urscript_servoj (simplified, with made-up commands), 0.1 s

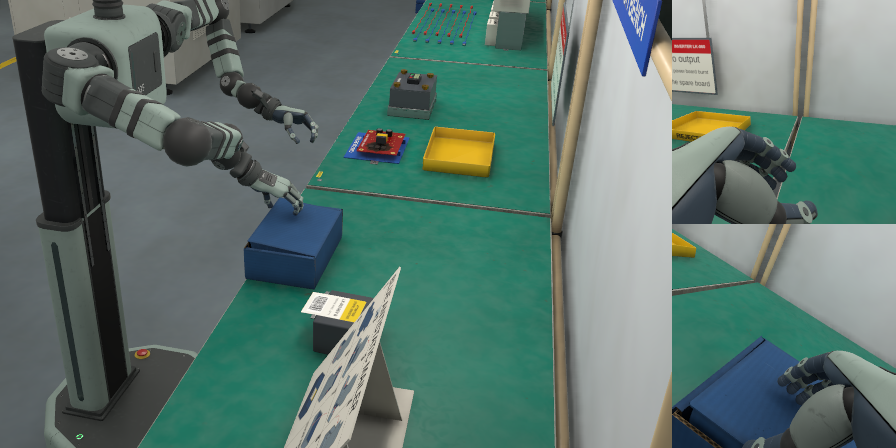R joints 76 19 70 112 37 62 -16, 437 43 109, 10 37 -93, 100 -2 10, 59, tips 13 5 105, 18 75 106, 3 77 105, -11 74 102. L joints -11 93 127 126 -43 18 -56, 412 320 174, 52 -61 -60, -82 -56 -14, 31, tips 13 -17 104, 18 -61 106, 3 -61 105, -10 -61 102. Torso joints 835. Base. Camera 934 -1534 940, -20 86 -47, 97 24 2
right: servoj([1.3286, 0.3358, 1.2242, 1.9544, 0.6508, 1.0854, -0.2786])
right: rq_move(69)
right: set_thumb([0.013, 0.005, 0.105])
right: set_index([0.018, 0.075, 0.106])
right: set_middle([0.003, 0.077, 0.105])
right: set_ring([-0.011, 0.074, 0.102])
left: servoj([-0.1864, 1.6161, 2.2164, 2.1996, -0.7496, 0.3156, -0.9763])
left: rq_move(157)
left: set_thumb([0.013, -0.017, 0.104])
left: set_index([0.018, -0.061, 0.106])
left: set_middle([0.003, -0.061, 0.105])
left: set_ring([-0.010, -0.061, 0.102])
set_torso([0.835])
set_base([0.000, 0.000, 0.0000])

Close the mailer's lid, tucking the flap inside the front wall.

right: servoj([1.3017, 0.3531, 1.3135, 1.9755, 0.7623, 1.0820, -0.2442])
right: rq_move(122)
right: set_thumb([0.013, 0.012, 0.104])
right: set_index([0.018, 0.072, 0.105])
right: set_middle([0.003, 0.075, 0.105])
right: set_ring([-0.011, 0.075, 0.102])
left: servoj([-0.1874, 1.6106, 2.2160, 2.1952, -0.7481, 0.3133, -0.9782])
left: rq_move(156)
left: set_thumb([0.013, -0.018, 0.105])
left: set_middle([0.003, -0.060, 0.105])
set_torso([0.837])
set_base([0.000, 0.000, -0.0004])
